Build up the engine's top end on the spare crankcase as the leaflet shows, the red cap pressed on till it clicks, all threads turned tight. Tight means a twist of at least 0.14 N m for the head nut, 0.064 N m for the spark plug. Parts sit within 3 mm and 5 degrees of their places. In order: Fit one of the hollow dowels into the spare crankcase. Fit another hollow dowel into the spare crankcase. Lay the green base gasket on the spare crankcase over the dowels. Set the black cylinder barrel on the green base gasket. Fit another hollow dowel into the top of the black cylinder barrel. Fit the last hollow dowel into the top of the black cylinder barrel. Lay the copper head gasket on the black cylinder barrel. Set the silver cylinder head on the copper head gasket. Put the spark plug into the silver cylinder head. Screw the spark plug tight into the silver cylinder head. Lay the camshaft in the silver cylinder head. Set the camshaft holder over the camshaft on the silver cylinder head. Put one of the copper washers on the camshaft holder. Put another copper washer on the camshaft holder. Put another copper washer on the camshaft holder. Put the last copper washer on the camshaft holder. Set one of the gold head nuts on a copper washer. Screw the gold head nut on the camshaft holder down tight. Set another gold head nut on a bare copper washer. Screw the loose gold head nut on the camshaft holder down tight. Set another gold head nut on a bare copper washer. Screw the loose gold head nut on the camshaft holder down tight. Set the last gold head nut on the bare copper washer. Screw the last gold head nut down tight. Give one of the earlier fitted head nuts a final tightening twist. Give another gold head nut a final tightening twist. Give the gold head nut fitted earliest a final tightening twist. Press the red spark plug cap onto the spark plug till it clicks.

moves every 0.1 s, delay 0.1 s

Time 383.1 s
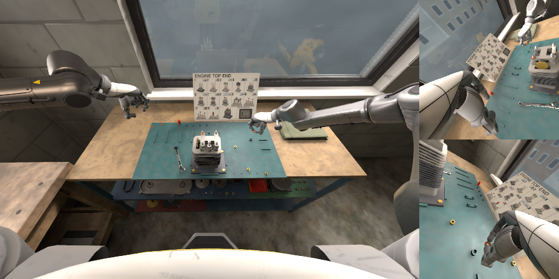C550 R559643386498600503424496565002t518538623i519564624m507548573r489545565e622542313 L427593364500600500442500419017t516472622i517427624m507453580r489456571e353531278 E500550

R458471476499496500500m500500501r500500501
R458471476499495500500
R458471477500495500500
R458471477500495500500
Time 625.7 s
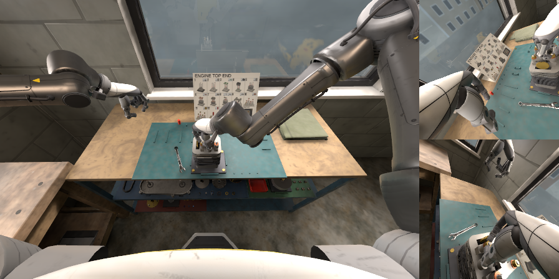C550 R492616343498600502434497575001t518538622i519562624m507548569r489545561e582515329 L427593364500600500442500419013t516470623i518428624m507453580r489456571e355524278 E500550

R501500498500519500500t501513496m500501499
R501500498500519500500t501513496e482499504
R501500498500519500500t501513496
R500500498500519499500t501513495
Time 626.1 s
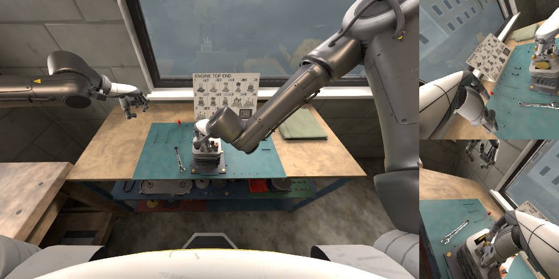C550 R492616343498600503457497590001t517537622i521561624m507549568r489547560e576515331 L427594364500600500442500419013t516470623i518428624m507453580r489456571e355524278 E500550

R500500498501515499500t501513495i500488494
Rt501513495
R502500499500502500500t501511496i500490495
Rt501513495i502488494
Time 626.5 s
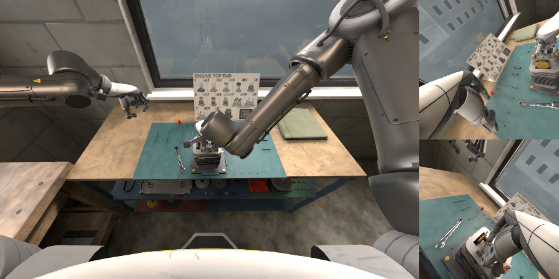C550 R492616342499600503469496595002t517537622i519561624m507549568r489547560e572515332 L428594364500600500442500419013t516470623i518428624m507453580r489456571e356524279 E500550

Rt501514495
R503500499500504500500t501514495
R503500499500511500500t501514495e487498501
R503500499500516500500
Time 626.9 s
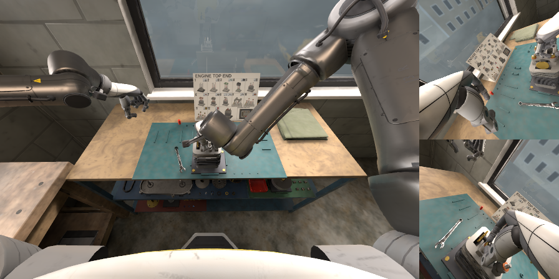C550 R492616342499600503476497597002t517537622i519561624m507549568r489547560e570515332 L428594364500600500442500419013t516470623i518428624m507453580r489456571e356524279 E500550

R503500499500518500500
R503500499500518500500
R503500498501518500500
R502500498501518499500e477499501
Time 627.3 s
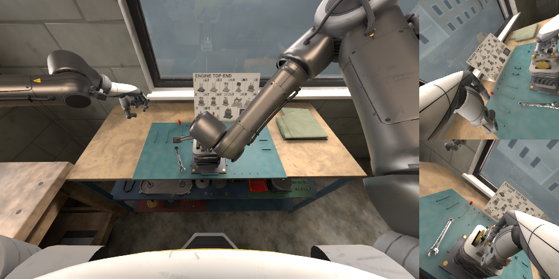C550 R492616342500600503502497600001t517537622i519561624m507549568r489547560e563515333 L428593364500600500442500419013t516470623i518428624m507453580r489456571e356524279 E500550

R502500498500518499500
R501500498500514500500t501513495
R501500498500507500500t501512496
Rt501512496i502489495
